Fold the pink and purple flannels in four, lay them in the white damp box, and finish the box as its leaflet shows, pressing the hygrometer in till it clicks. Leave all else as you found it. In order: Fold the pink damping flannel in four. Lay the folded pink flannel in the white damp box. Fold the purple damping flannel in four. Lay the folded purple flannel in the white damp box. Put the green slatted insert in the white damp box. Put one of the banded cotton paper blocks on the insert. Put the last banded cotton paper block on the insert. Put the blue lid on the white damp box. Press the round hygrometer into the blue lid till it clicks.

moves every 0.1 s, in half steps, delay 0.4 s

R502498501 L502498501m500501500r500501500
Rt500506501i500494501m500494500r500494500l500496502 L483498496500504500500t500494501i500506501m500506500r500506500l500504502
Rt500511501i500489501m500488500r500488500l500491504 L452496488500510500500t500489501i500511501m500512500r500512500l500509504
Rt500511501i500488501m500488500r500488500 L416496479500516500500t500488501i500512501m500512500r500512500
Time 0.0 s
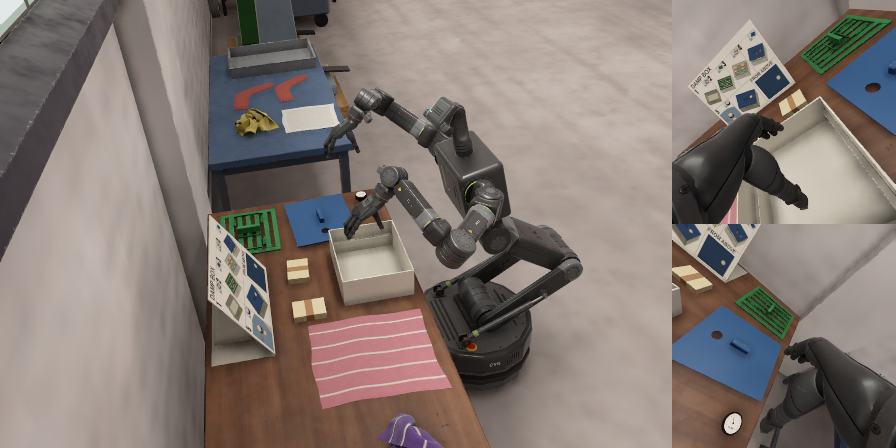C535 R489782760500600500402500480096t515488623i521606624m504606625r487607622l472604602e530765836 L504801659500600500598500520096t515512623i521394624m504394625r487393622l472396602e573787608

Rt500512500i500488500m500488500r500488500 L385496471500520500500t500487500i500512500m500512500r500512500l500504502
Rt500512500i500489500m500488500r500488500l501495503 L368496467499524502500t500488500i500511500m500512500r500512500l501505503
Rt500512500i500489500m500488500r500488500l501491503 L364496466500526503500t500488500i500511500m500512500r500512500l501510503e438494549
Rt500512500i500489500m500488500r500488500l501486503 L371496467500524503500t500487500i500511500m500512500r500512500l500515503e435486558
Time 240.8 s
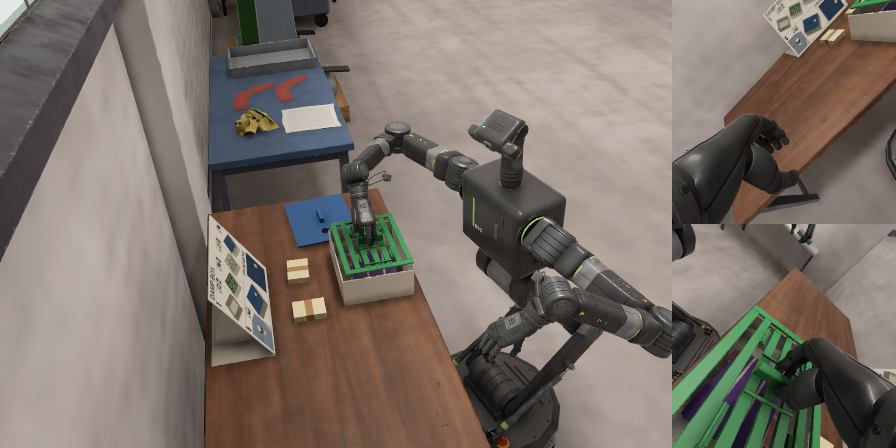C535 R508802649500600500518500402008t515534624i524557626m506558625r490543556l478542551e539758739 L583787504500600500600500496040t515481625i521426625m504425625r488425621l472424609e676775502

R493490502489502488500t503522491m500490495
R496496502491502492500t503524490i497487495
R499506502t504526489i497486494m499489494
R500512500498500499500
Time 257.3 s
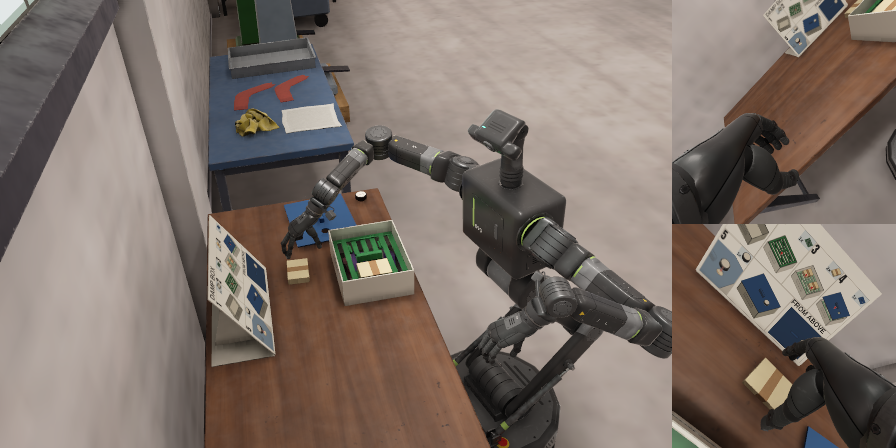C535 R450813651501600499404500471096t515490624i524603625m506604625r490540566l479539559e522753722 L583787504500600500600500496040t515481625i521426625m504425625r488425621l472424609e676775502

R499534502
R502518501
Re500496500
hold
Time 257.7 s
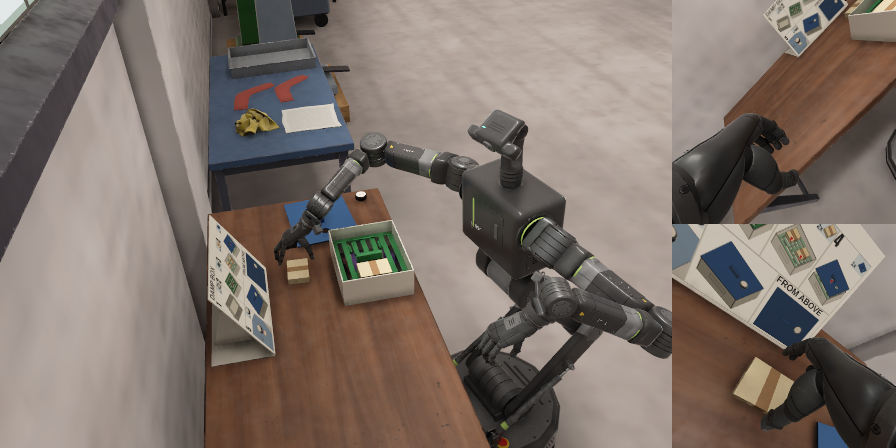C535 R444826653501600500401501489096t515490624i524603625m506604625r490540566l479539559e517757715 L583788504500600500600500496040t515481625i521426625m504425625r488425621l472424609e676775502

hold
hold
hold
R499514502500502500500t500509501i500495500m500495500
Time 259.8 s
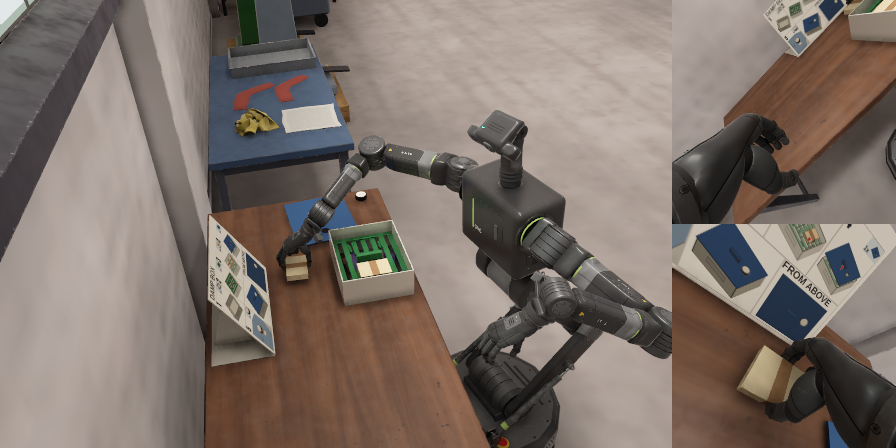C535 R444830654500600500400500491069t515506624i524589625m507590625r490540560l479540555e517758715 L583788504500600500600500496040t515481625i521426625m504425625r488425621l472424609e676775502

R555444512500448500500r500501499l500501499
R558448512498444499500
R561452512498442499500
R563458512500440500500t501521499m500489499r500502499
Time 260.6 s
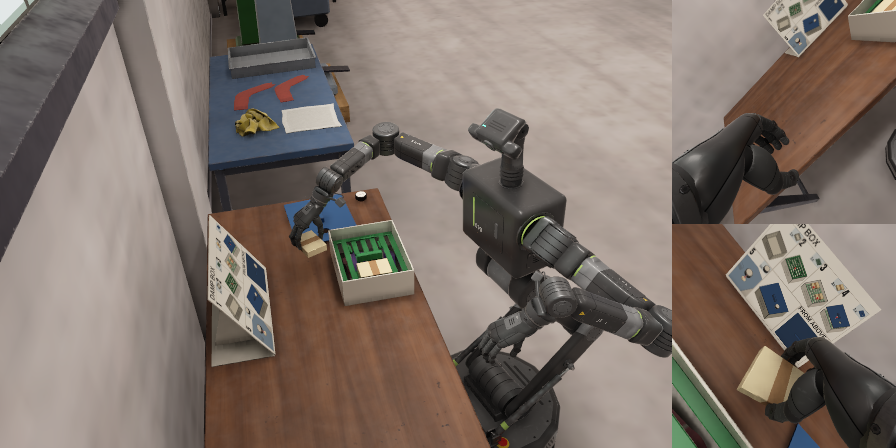C535 R459806657500600500417500444069t515505625i524589625m506589625r490542556l478541551e530753731 L583788504500600500600500496040t515481625i521426625m504425625r488425621l472424609e676774502

R578482516500442497500t501522498i499489500
R584488518500440497500
R591492522501442498500
R592496525501444498500
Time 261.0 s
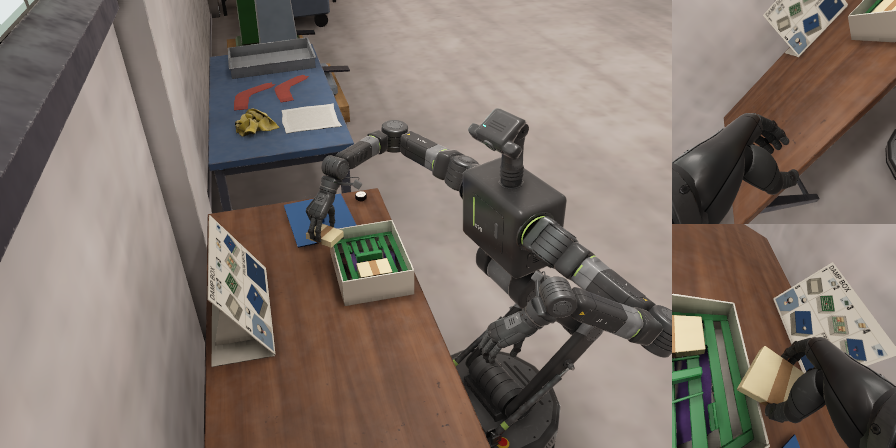C535 R474800660498600500451499413069t515505625i524589625m506589625r490543556l478541551e539756739 L583787504500600500600500496040t515481625i521426625m504425625r488425621l472424609e676774502

R583506523501450498500
R567516517501458498500t501520499i500490500
R541524511501472496500
R519528505501486496500t501518499i500491500m500490499
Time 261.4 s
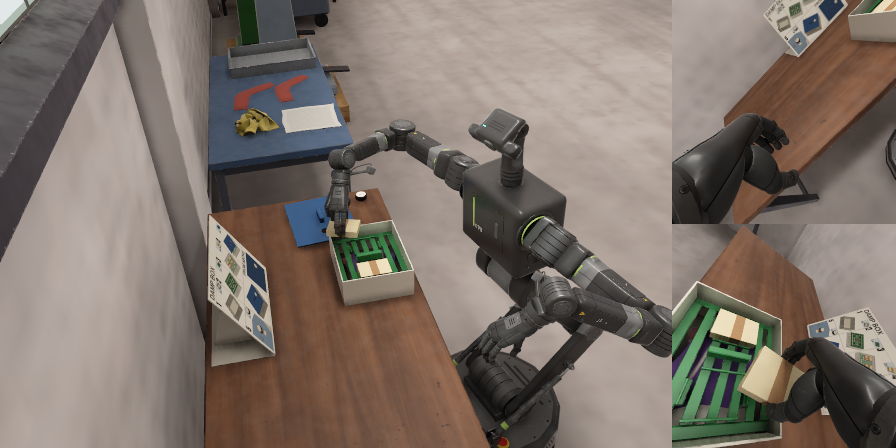C535 R490797663499600500485499401069t515506624i523589625m506589625r490543556l478541551e544757742 L583787504500600500600500496040t515481625i521426625m504425625r488425621l472424609e676774502

R506522502501496498500
hold
R500502500
hold
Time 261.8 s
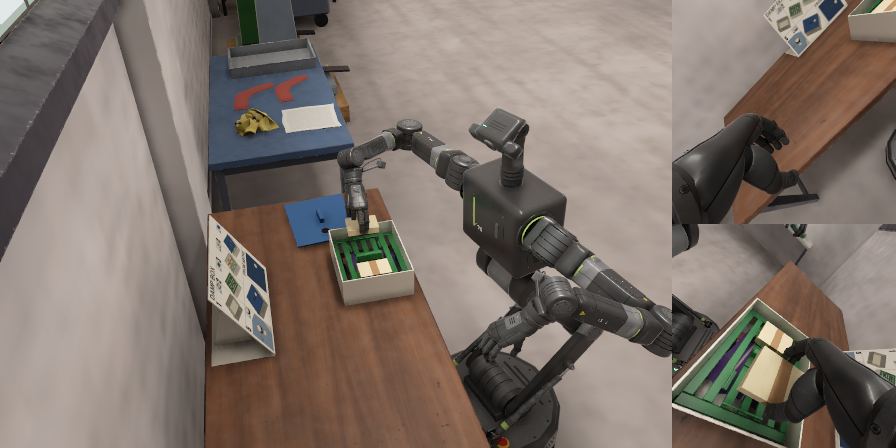C535 R504801667499600500516500401069t515505624i524589625m506589625r490543556l478541551e550759745 L584787504500600500600500496040t515481625i521426625m504425625r488425621l472424609e676774502

hold
hold
hold
hold
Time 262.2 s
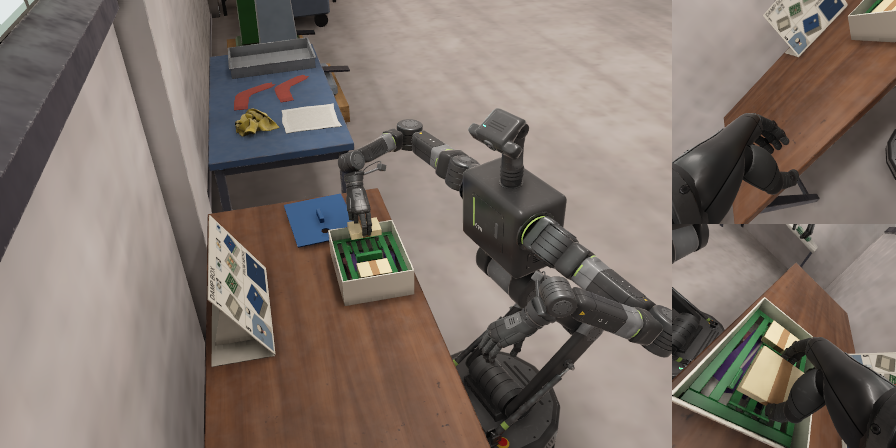C535 R505803668499600500516500401069t515505624i524589625m506589625r490543556l478541551e551759746 L583787504500600500600500496040t515481625i521426625m504425625r488425621l472424609e676774502

R497498497
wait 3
R499516502500498500500
R499536502
R499554502498498499500
R499558502
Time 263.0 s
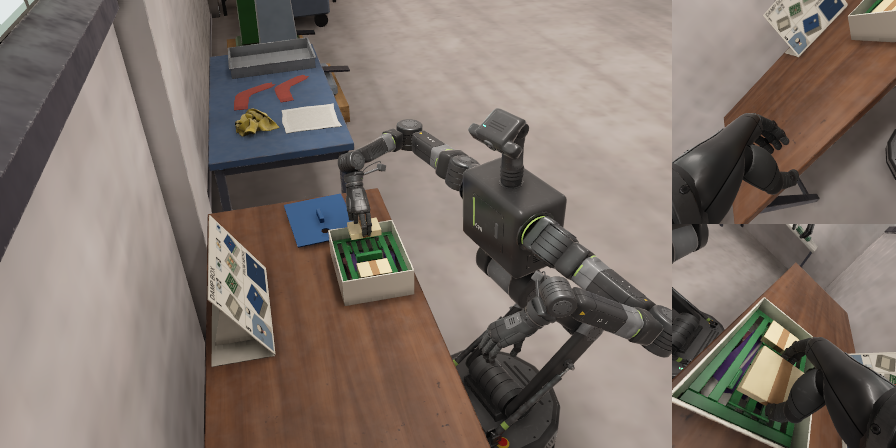C535 R504803667499600500516500401069t515505624i524589625m506589625r490543556l478541551e550759745 L584787504500600500600500496040t515481625i521426625m504425625r488425621l472424609e676774502

R499554502
R497544500
R498530499
R498518499
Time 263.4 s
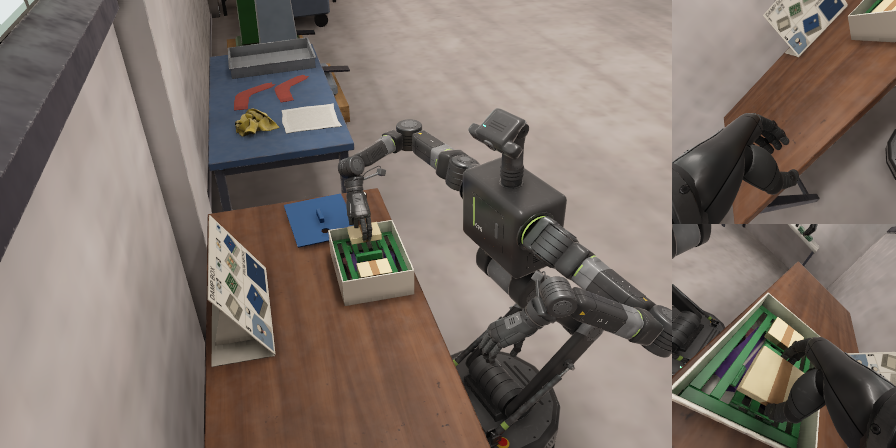C535 R504809668500600500518500402069t515505624i524589625m506589625r490543556l478541551e551760746 L584787504500600500600500496040t515481625i521426625m504425625r488425621l472424609e676774502

R498508499
R498502499
hold
hold
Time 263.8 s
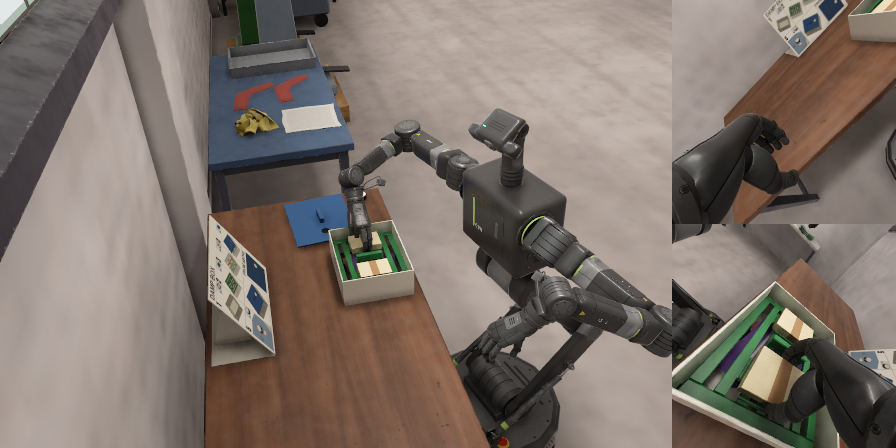C535 R504819668500600499518499402069t515505624i524589625m506589625r490543556l478541551e550760745 L583787504500600500600500496040t515481625i521426625m504425625r488425621l472424609e676774502

Rt500509500i500496500m500495500
R498496499t500501500i500500501m500499500
R498490499t500499500i500501500m500501500
R497482500t500499500i500502500m500502500
R497468500t500498500i500502500m500502500
R500456500t500498500i500503500m500503500
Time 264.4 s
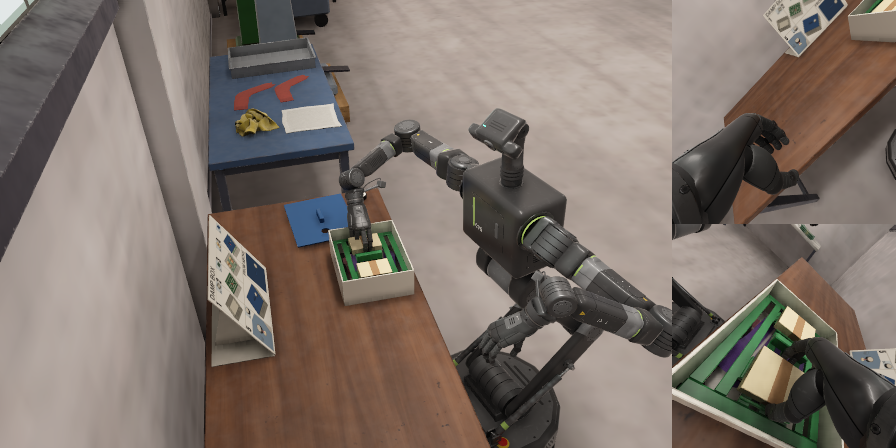C535 R504820668500600499518500402070t515505624i524589625m506590625r490543556l478541551e550760745 L584787504500600500600500496040t515481625i521426625m504425625r488425621l472424609e676774502

R500454500501500498500t500492500i500508500m500508500r500498504l500500502
R498458499t500491500i500508500m500508500l500499503
R496456502501502498500r500498507l501498506
R492454509500506500500r500500504
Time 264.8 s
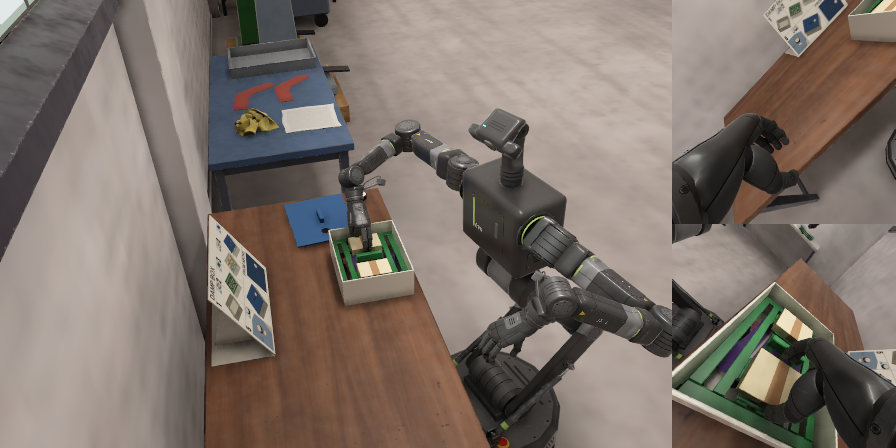C535 R504815668500600499518499402074t515503624i524592626m506592625r490543556l478541551e550760745 L584787504500600500600500496040t515481625i521426625m504425625r488425621l472424609e676774502

R480464527500518500500r500500504l500500503
R469482547500532500500l500500502
R456498565500544500500r500500502l500500502
R450508575500550500500
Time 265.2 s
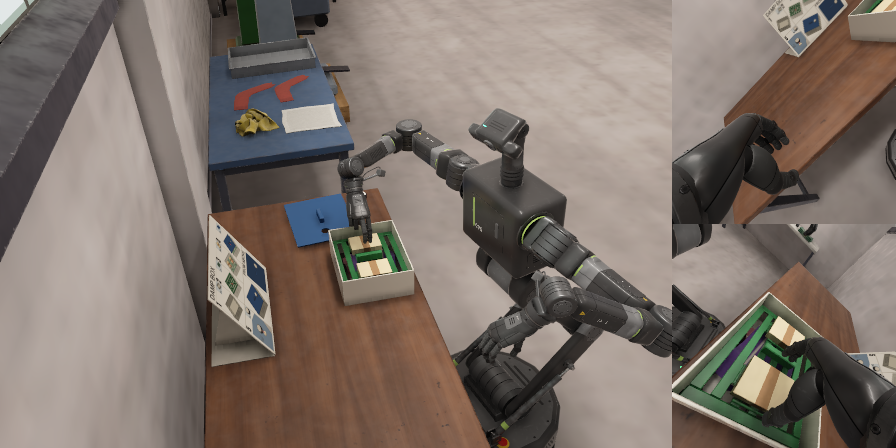C535 R504806668500600500517500401092t515493624i524601626m507600625r490541561l478540555e551759746 L584787504500600500600500496040t515481625i521426625m504425625r488425621l472424609e676774502

R446514583501552498500r500499502e537510515
R446516583501554498500e534510513
R445514581500554500500e528508510
R446512580502554501500l500500501e524504509
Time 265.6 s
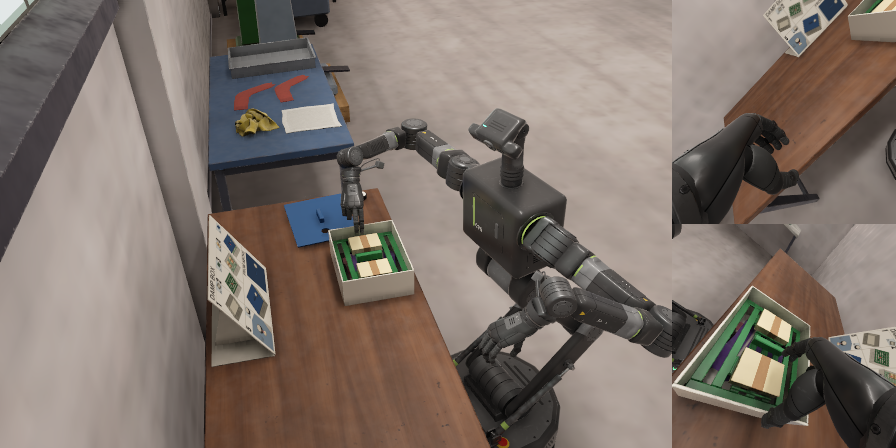C535 R497803678500600500493500400092t515493624i524601626m506600625r490541564l478539558e558760749 L584787504500600500600500496040t515481625i521426625m504425625r488425621l472424609e676774502

R447514581502554501500e519504505
R447514581502554501500
R447516581502554501500
R446514580503554500500
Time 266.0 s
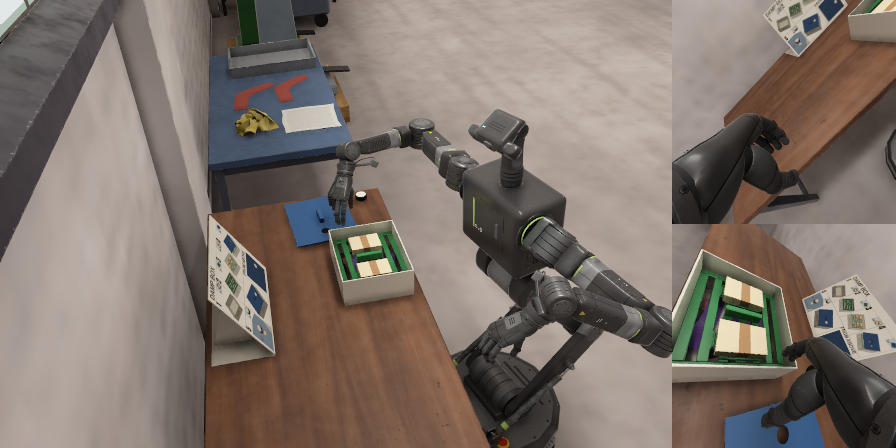C535 R486806695501600499456500410092t515493624i524601626m506600625r490540566l478540559e564762751 L584787504500600500600500496040t515481625i521426625m504425625r488425621l472424609e676774502

R446514580501554498500
R444514579500554500500
R449518572502550501500
R457524563502542501500
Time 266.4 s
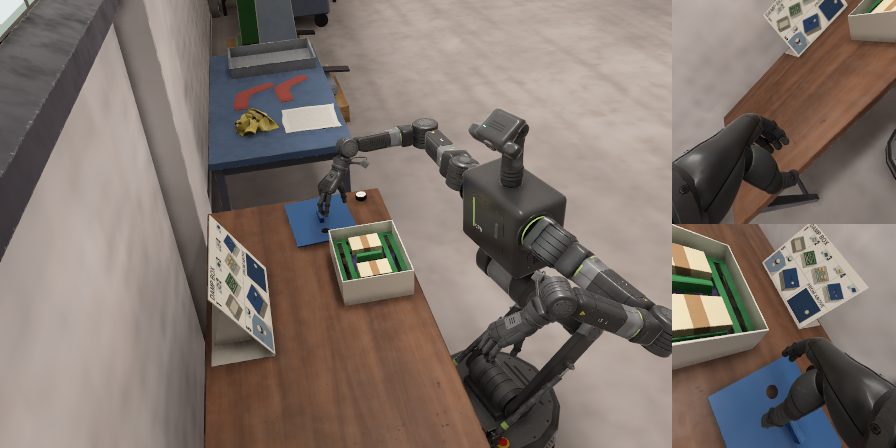C535 R477809710500600500429500430092t515493624i524601626m506600625r490540566l478540560e566762751 L584787504500600500600500496040t515481625i521426625m504425625r488425621l472424609e676775502

R470538545502530501500
R481548526502518501500
R491548511
R497538500
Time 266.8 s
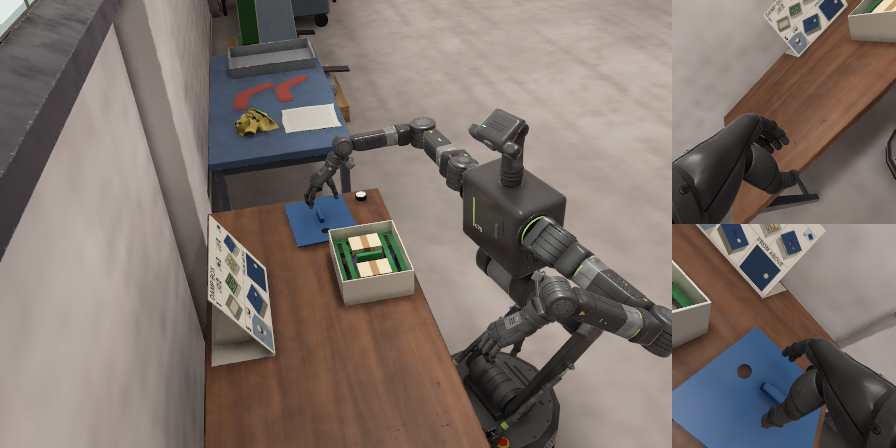C535 R465813728501600500407501464092t515493624i524601626m506600625r490540566l478540560e563761750 L583787504500600500600500496040t515481625i521426625m504425625r488425621l472424609e676775502

R500524497
R498510496
hold
R498500499500502500500
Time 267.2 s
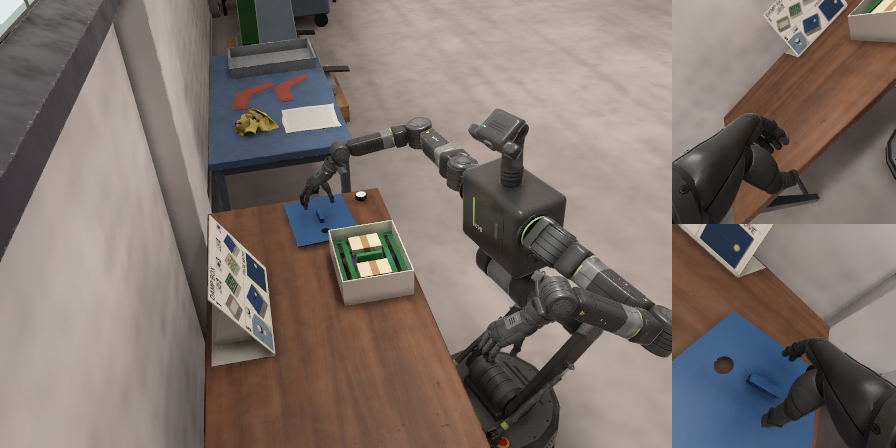C535 R462821733500600500403500475092t515493624i524601626m506600625r490540566l478540560e561760750 L583787504500600500600500496040t515481625i521426625m504425625r488425621l472424609e676775502

hold
hold
hold
R498518496t500506500i500495500m500495500
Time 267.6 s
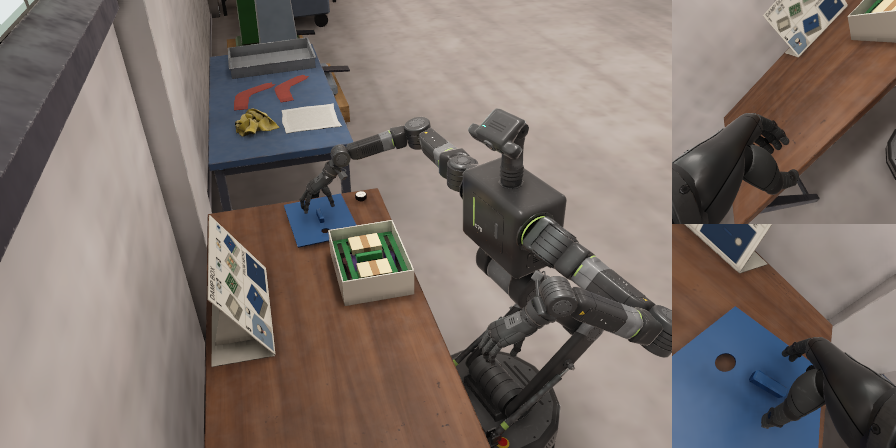C535 R462824733500600500403500475092t515493624i524601626m506600625r490540566l478540560e560760749 L584787504500600500600500496040t515481625i521426625m504425625r488425621l472424609e676775502

R498538496t500512500i500490500m500489500
R498546496t500512500i500490500m500488500
R497536497t500511500i500491500m500488500
R500522497t500512500i500490500m500488500
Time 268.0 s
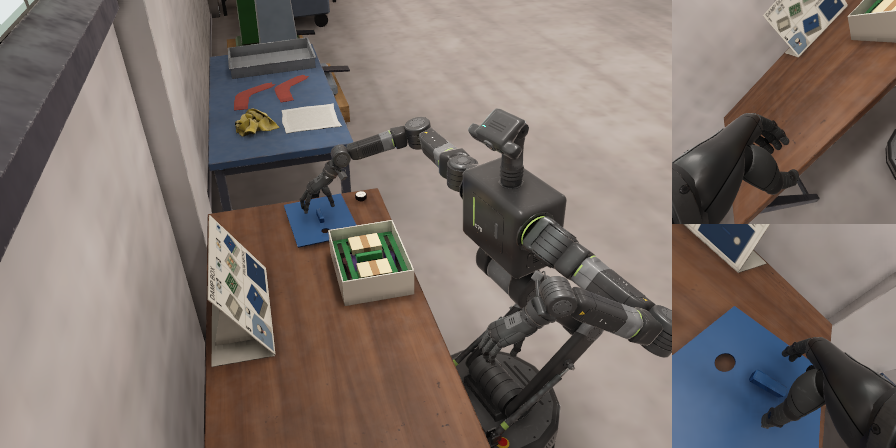C535 R462825733500600500403500476092t515493624i524600626m506600625r490540566l478540560e560760749 L584787504500600500600500496040t515481625i521426625m504425625r488425621l472424609e676775502

Rt500512500i500490500m500488500
Rt500510500i500491500m500488500
R498498499t500509500i500489500m500488500
Rt500509500i500487500m500488500
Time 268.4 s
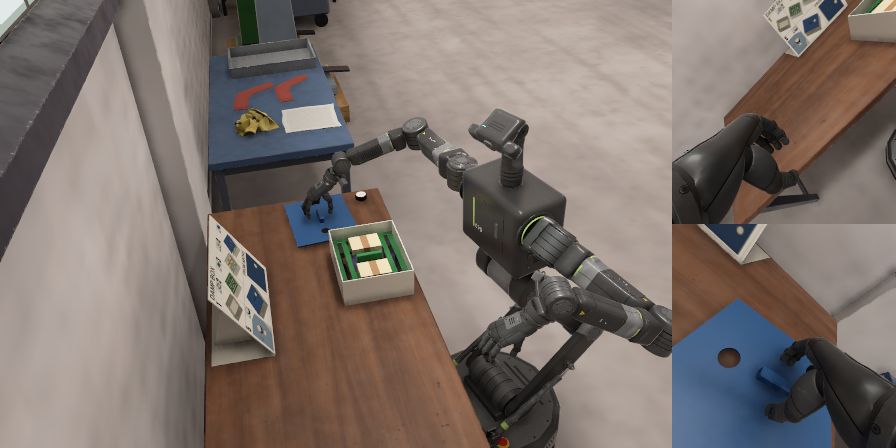C535 R462833733500600500403500476064t515508625i524588626m506586625r490540566l478540560e558761749 L583787504500600500600500496040t515481625i521426625m504425625r488425621l472424609e676775502

Rt500510500i500486500m500488500
Rt500510500i500487500m500494500
Rt500510500i500492500m500494500
Rt500504500i500495499
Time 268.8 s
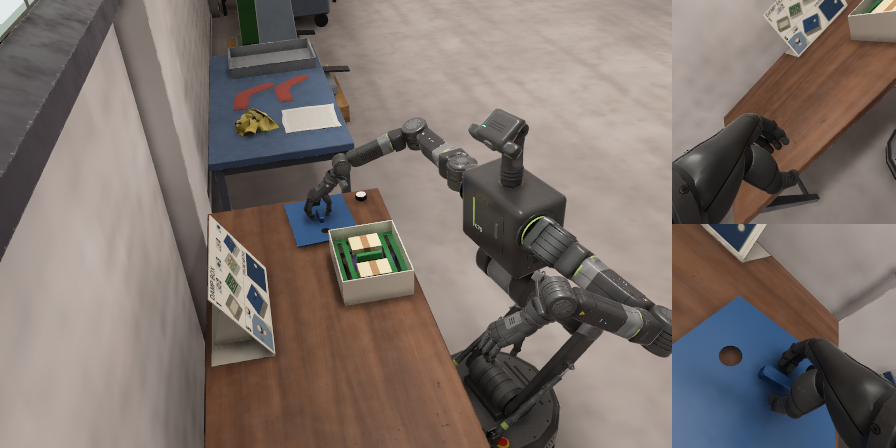C535 R462833733500600500403500476041t515519625i524577626m506572625r490540566l478540560e558761749 L584787504500600500600500496040t515481625i521426625m504425625r488425621l472424609e676775502

Rt500501499i499496499m500499499
Rt501515495i498490497m499493497r500500499l501500498
Rt503527489i497485494m499488493r500500497
Rt503530487i497484493m499486493l501500497
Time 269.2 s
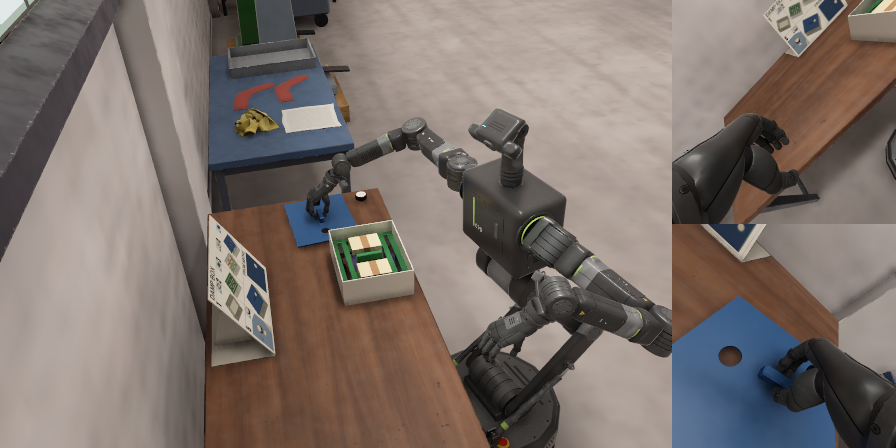C535 R462833733500600500403500476016t515530625i524561626m506562626r490540566l478540560e558761749 L583787504500600500600500496040t515481625i521426625m504425625r488425621l472424609e676775502

Ri497484494r500500497
Rr500500497l500500498
Rt504529488l500500498
Rt503527489m499488494r500500497l500500498
R498496499t503524491i498486495m500489496l500501498
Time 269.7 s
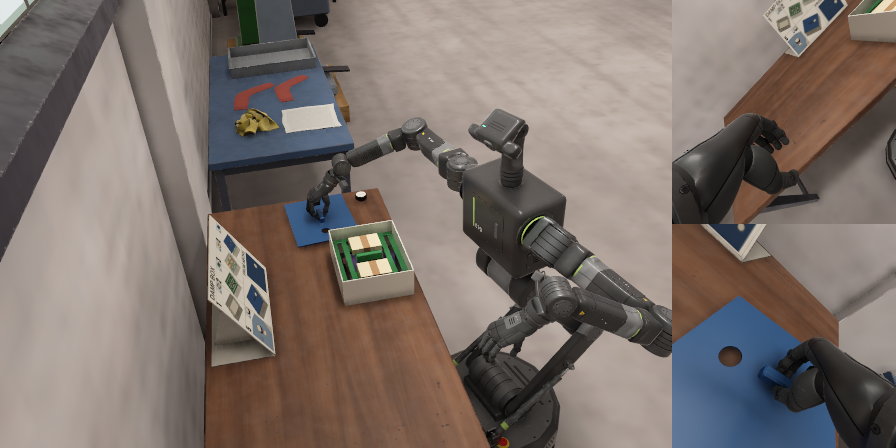C535 R462834733500600500403500476012t515532624i524559625m506559625r491540563l479540557e558761749 L583787504500600500600500496040t515481625i521426625m504425625r488425621l472424609e676775502

R498482499t503521492i498488495m500491496r499500497l500501498
R498466499t502519494i498489496m500492497l500501498
R498446496t502516495i498490497m499493497r500501498l500501498
R498434496500498500500t502515496i499491497l500501498e513504506
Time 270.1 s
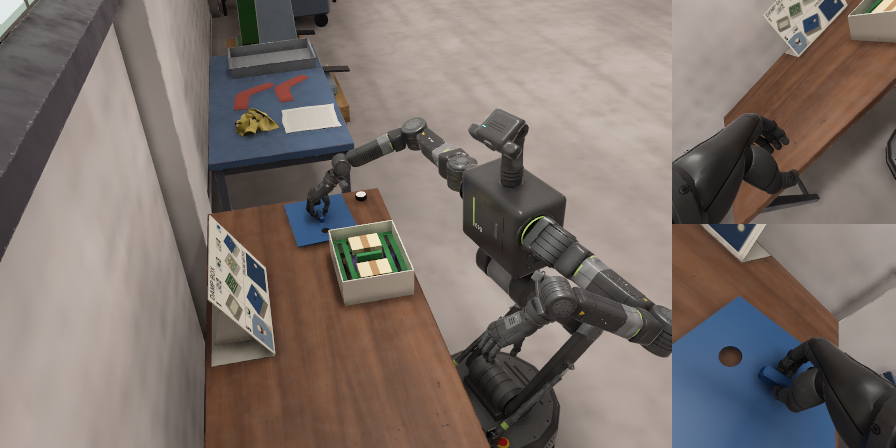C535 R462834733500600500403500476012t515532624i524559626m506560625r491540560l479540554e558761749 L583787504500600500600500496040t515481625i521426625m504425625r488425621l472424609e676775502

R499428492500494500500t502514496m500494497r500501499e509504505
R499432486500488500500i499492497r499501499e503502503
R497436476500480500500t501514496e494500500
R496442468501470498500m499495498r500502499
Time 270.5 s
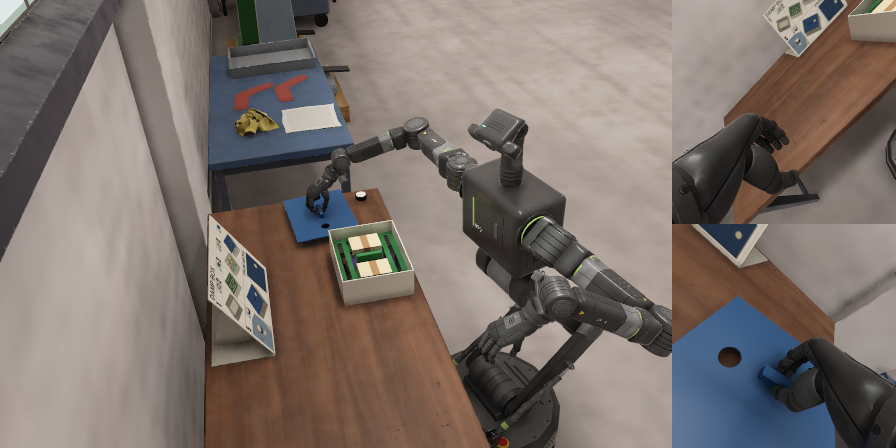C535 R462825733500600500403500475013t515531624i524559626m506560625r490541557l478541552e560760749 L583787504500600500600500496040t515481625i521426625m504425625r488425621l472424609e676775502

R497442461500464500500
R496444458500462500500t502515495i498492497m499494497
R496444458500460500500
R496446458500460500500
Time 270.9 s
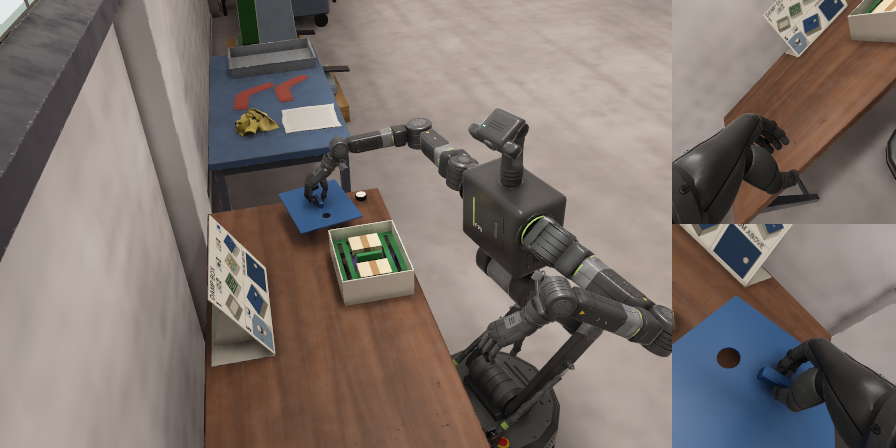C535 R462814730500600500406500466013t515531624i525559626m507560625r490542556l478542551e561761750 L583787504500600500600500496040t515481625i521426625m504425625r488425621l472424609e676774502

R496446458500460500500t503519494i498490497m500492497
R496444458500460500500t503522492i497488496m500490496
R498444456500460500500t503523491i497487495
R498446456500460497500t503522492
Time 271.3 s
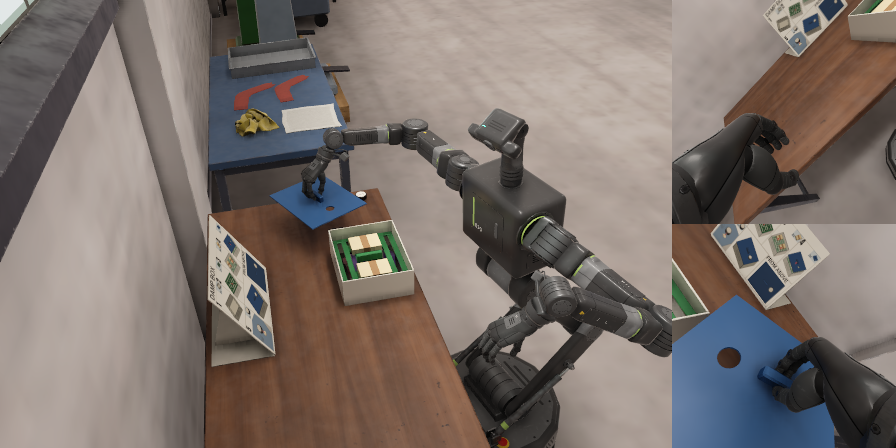C535 R461802721500600500421500439013t515531624i524559626m506560625r490543556l478542551e555760747 L583787504500600500600500496040t515481625i521426625m504425625r488425621l472424609e676774502

R496444458501460498500t502520493i498488496
R496446458500462500500
R496446458500462500500t502519494i498489496m499492496
R498446459500460500500t502517494i499490496e453476466
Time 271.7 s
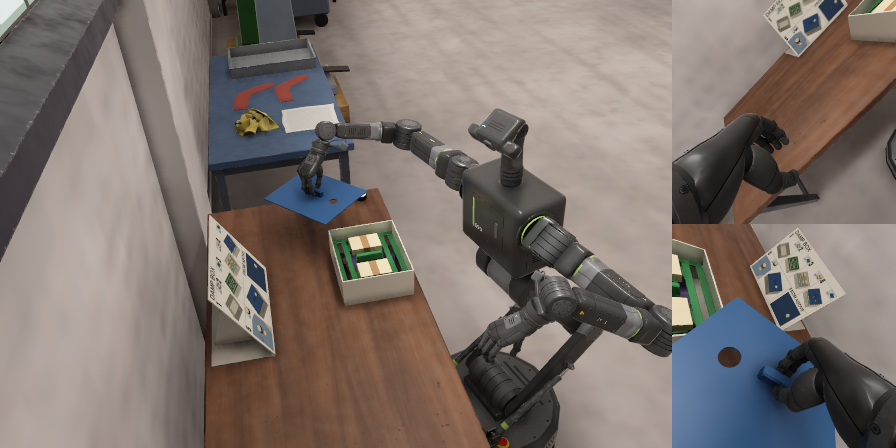C535 R461791713500600500442500419012t515532624i523559626m506560625r490543556l478542551e547758744 L583787504500600500600500496040t515481625i521426625m504425625r488425621l472424609e676774502

R499450457500460500500t502516495m500493497e457472467 Le500496500
R502458457500460500500t502515495i499491497
R509470458501462498500t502517495m500493497
R513476456500460500500
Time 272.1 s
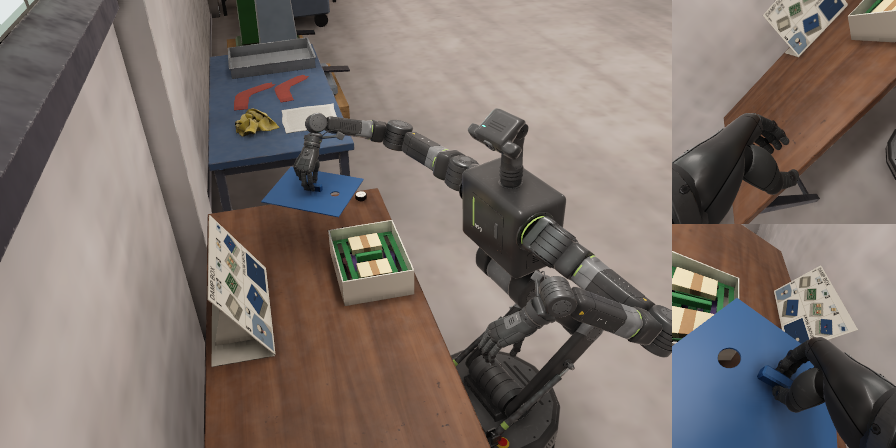C535 R460781705500600500466500406013t515531624i524559626m506560625r490543556l478542551e538754737 L583787504500600500600500496040t515481625i521426625m504425625r488425621l472424609e676774502

R515484458500460500500
R516486456500460500500t502516495
R518488457501460498500
R518488457500460497500t502514496m499493497
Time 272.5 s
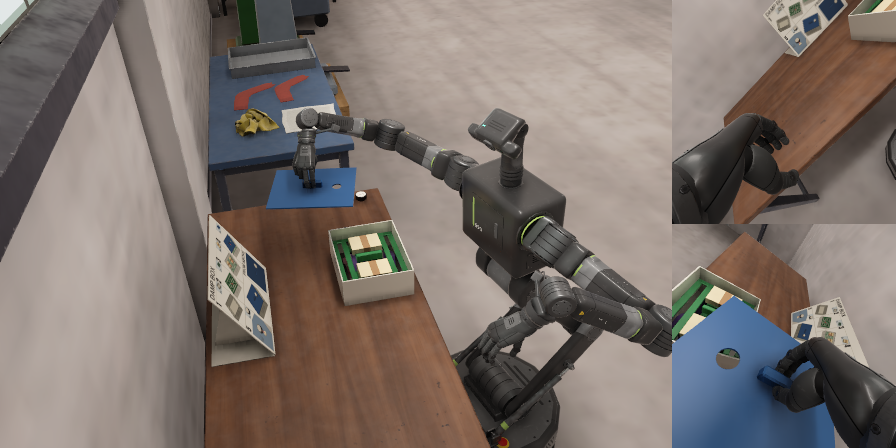C535 R462775696500600501494500400013t515531624i525559626m507560625r490543556l478542551e531751731 L583787504500600500600500496040t515481625i521426625m504425625r488425621l472424609e676774502

R518488457498460499500i498492497m499494497
R516486456500462500500
R516486459500462500500t502513496e480484470
R516486459500460500500t502515495
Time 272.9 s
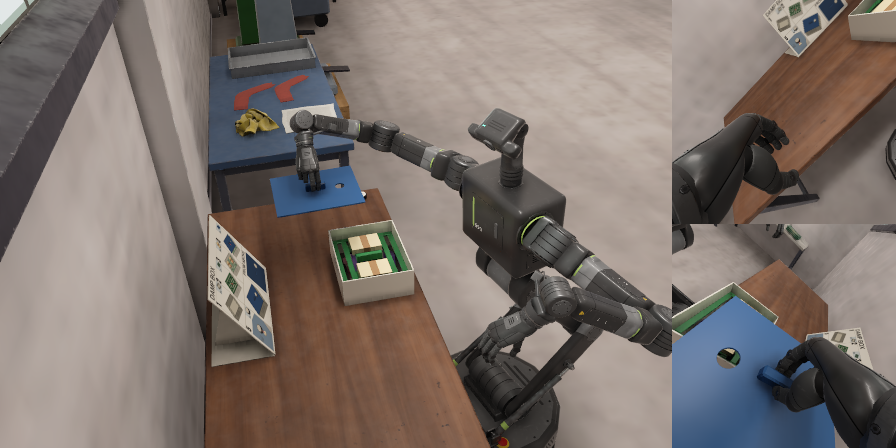C535 R465773688500600500522500402013t515531624i525559626m507560625r490543556l478542551e526749726 L583787504500600500600500496040t515481625i521426625m504425625r488425621l472424609e676774502

R518486457500460500500t502516495i498491497m500493497
R516486456500460500500t502518495
R518490457500460500500t502519493i498489496m500492496e483480467
R519496456500460500500e486474470
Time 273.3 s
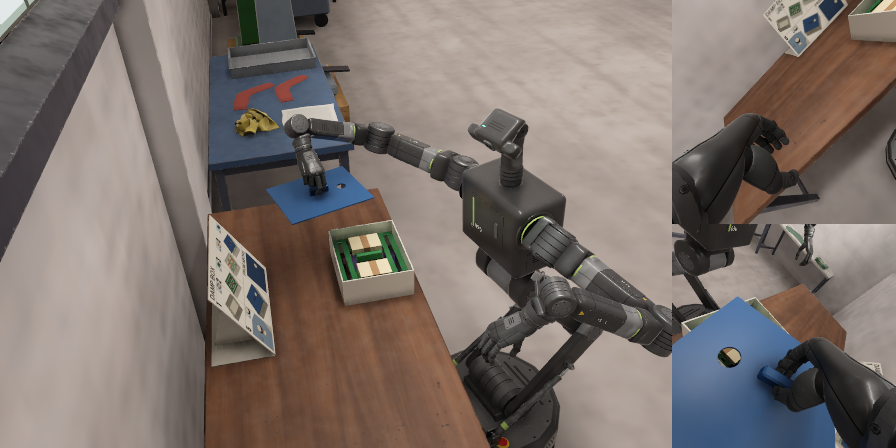C535 R468771681500600500545500411013t515531624i524559626m506560625r490543556l478542551e522748721 L583788504500600500600500496040t515481625i521426625m504425625r488425621l472424609e676774502

R523506451500462500500t502518494i498490496e488482474
R525520445500462500500t502517495m499492497e483492473
R526534441500460500500t503519494i498489496m499491496e483506473
R526540438500460500500t503520493e483508470
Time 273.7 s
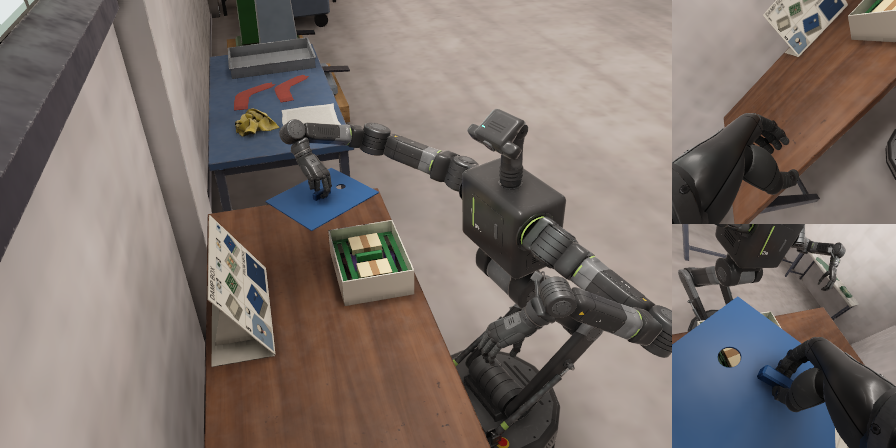C535 R471770672500600500568500427013t515531624i524559626m507560625r490543556l478542551e518745715 L583788504500600500600500496040t515481625i521426625m504425625r488425621l472424609e676774502

R527544439498460499500e482512469
R527542439498462499500e481512466
R529542438500462500500e481512460
R529544438500460500500t502519494e481514458
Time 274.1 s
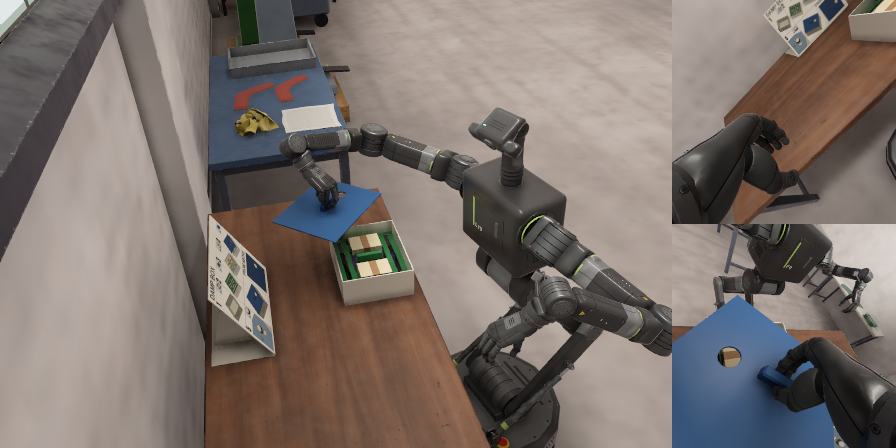C535 R476775661500600500586500449013t515531624i524559626m507559625r490543556l478542551e516743710 L583788504500600500600500496040t515481625i521426625m504425625r488425621l472424609e676774503

R529542438500460500500e480512452
R527542439500460500500e482516450
R527540439500462500500e484514450
R526542444500462500500t503518495i498491497m499493497e486514449
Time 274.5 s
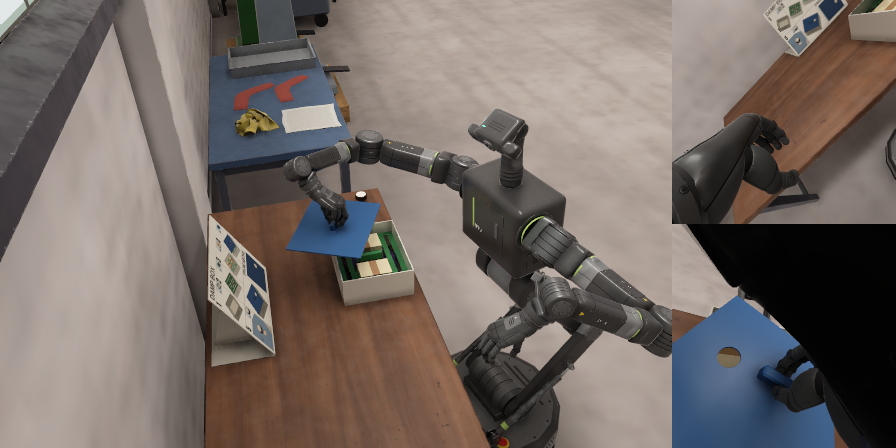C535 R482785648500600501597500474013t515531624i525559626m507560625r490543556l478542551e512746702 L583788504500600500600500496040t515481625i521426625m504425625r488425621l472424609e676774502

R522532456498468499500e487508453
R516520469498476499500t503517495e494496466
R510512482499486502500t502516495e497492479
R505502491t502514495i498492497m500494497e499488489
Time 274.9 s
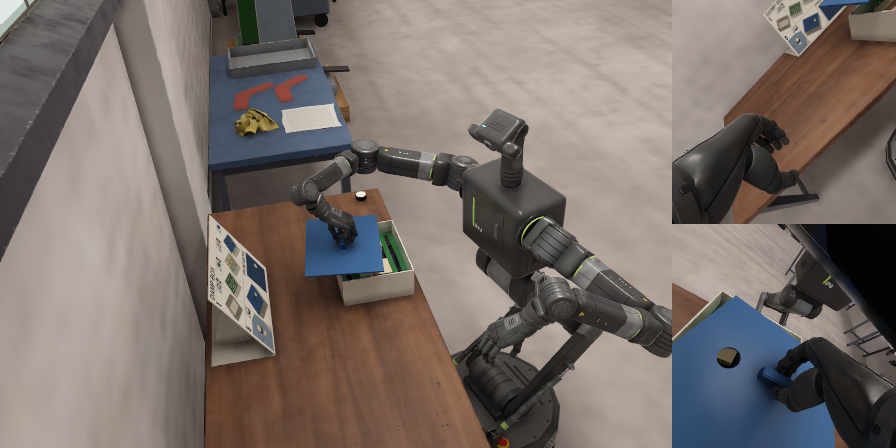C535 R487794635500600501600500502013t515531624i525559626m507560625r490543556l478542551e508749692 L583788504500600500600500496040t515481625i521426625m504425625r488425621l472424609e676774502

R503498497t502512496e500492494
R502498501i498493498m500495498e500498500
Rt502515495i498492497m499494497e500498500
Rt502520493i498489496m499492496
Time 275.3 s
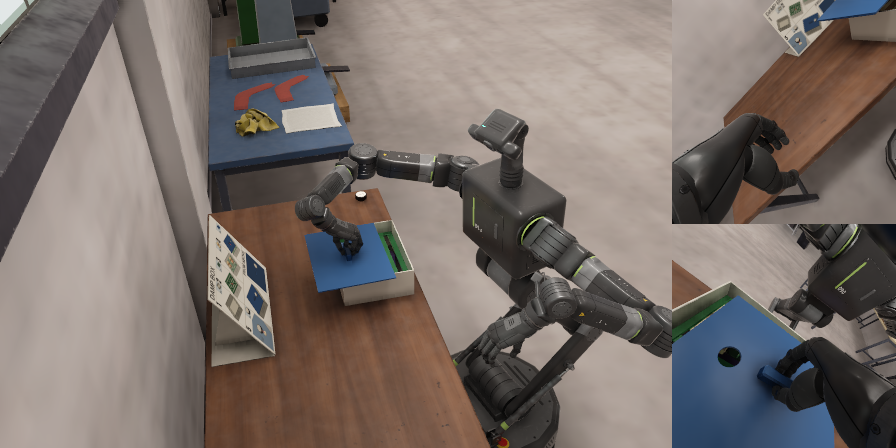C535 R490799629500600500599500517013t515531625i525559626m506560625r490543556l478542551e506749685 L583788503500600500600500496040t515481625i521426625m504425625r488425621l472424609e676774502

Rt502521493m499491496
Rt502522492i498488496
Rt503523492m500490496
Rt503522492
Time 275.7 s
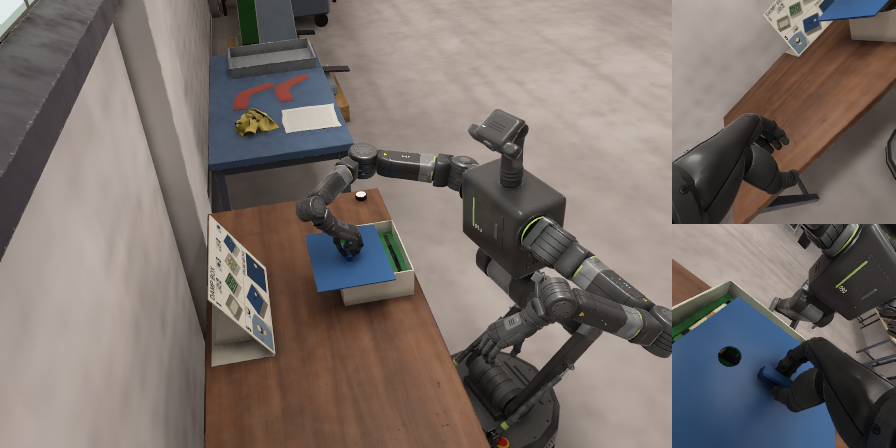C535 R490799629500600500599500517013t515531624i524559626m506560625r490543556l478542551e506748684 L583788503500600500600500496040t515481625i521426625m504425625r488425621l472424609e676774502

hold
R502494504t502520493m499491496
R503494505t502518494i498490496m499492496
Rt502516495m499493497
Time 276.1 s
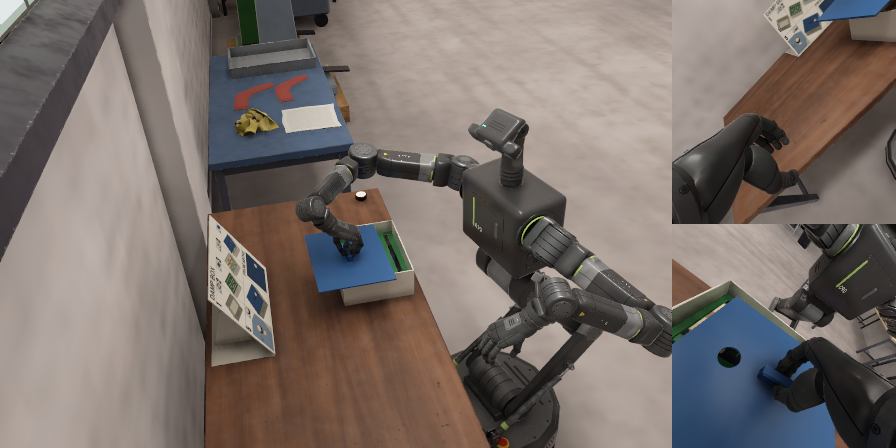C535 R490799629500600500599500517013t515532624i524559626m507560625r490543556l478542551e506748684 L583788503500600500600500496040t515481625i521426625m504425625r488425621l472424609e676774502

Rt502515495i498491497
hold
hold
R513498516
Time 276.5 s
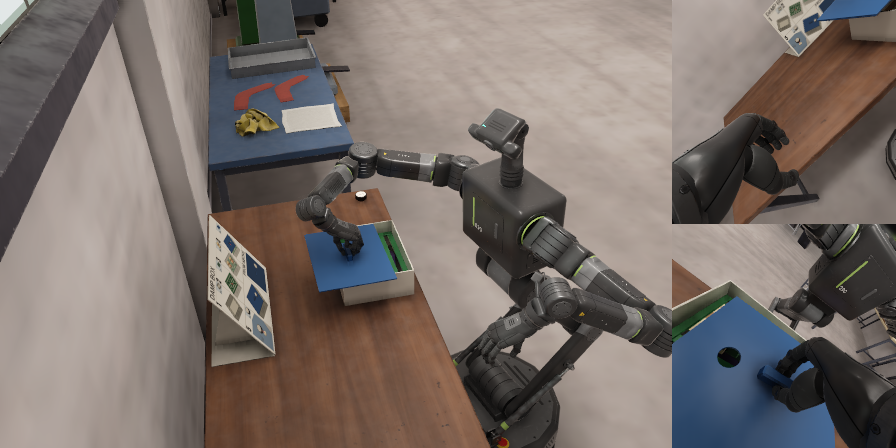C535 R491799629500600500599500517013t515531624i524559626m507560625r490543556l478542551e506748685 L583788503500600500600500496040t515481625i521426625m504425625r488425621l472424609e676774502

R528498532499502502500t502517495
R541498550496502502500
R549498560496502502500
R552500565496502502500e530500585
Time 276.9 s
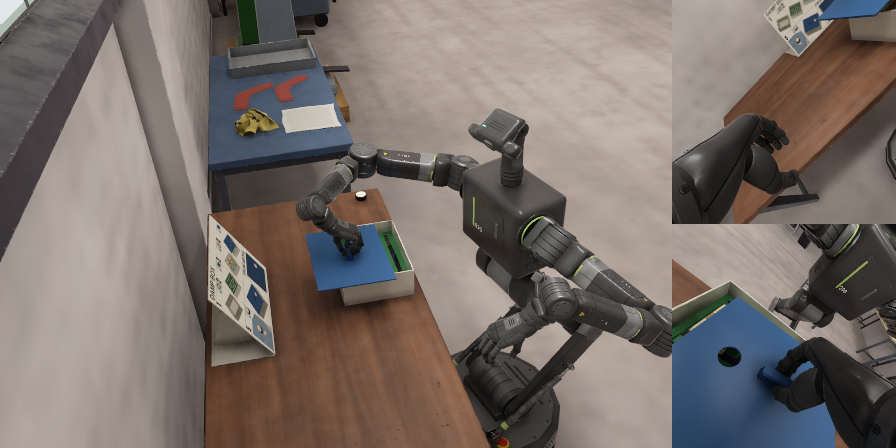C535 R491799629500600500599500517013t515531624i524559626m507560625r490543556l478542551e506748685 L583788503500600500600500496040t515481625i521426625m504425625r488425621l472424609e676774502

R552502562496502502500e532498580
R544500553t502515495
R536502541499502502500
R519504524t501514496
